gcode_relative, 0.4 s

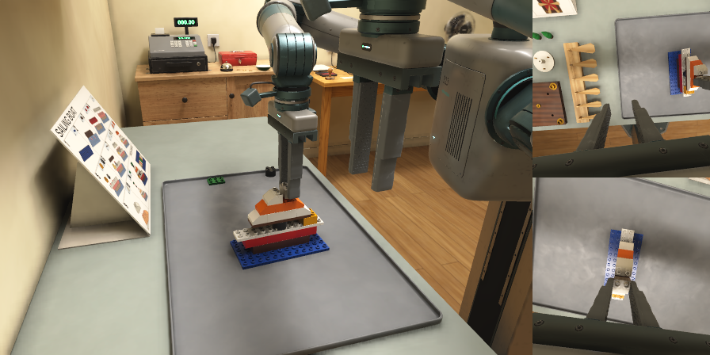R 466 97 943, 0 0 -100, 38 -93 0, 31. L 373 350 1092, 0 0 -100, 37 -93 0, 43. Camera 487 804 1295, 3 -91 -42, -100 -4 0

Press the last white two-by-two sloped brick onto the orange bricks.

T1 G91 G1 X3.8 Y1.5 Z-4.5 A0.0 B0.0 C0.0 S20.8
T2 G91 G1 X-0.3 Y0.0 Z0.1
